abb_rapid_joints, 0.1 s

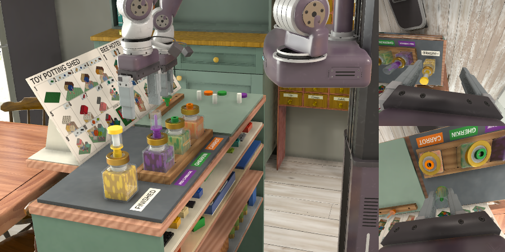R joints -16 35 32 84 -1 29 29, 458 -73 1044, 0 -1 -100, 21 98 -1, 31. L joints 30 23 22 94 0 41 -50, 414 394 1154, 1 0 -100, 34 94 0, 94. Torso joints 903. Base. Camera 120 1490 1534, 16 -92 -36, -99 -15 -4
T_ROB_R: MoveAbsJ [-16.3,34.5,32.2,83.9,-0.5,29.4,29.0], vmax, fine, tool0;
T_ROB_R: g_MoveTo 30.9;
T_ROB_L: MoveAbsJ [30.2,23.3,21.9,93.5,0.4,40.9,-50.3], vmax, fine, tool0;
T_ROB_L: g_MoveTo 94.0;
Set_torso [902.7];
Set_base [0.0,0.0,0.0];

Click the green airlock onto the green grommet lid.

T_ROB_R: MoveAbsJ [-23.2,32.5,31.6,84.9,0.4,31.3,35.1], vmax, fine, tool0;
T_ROB_R: g_MoveTo 18.9;
T_ROB_L: MoveAbsJ [30.2,23.3,21.9,93.5,0.4,40.9,-50.4], vmax, fine, tool0;
Set_base [-0.1,-0.1,0.0];
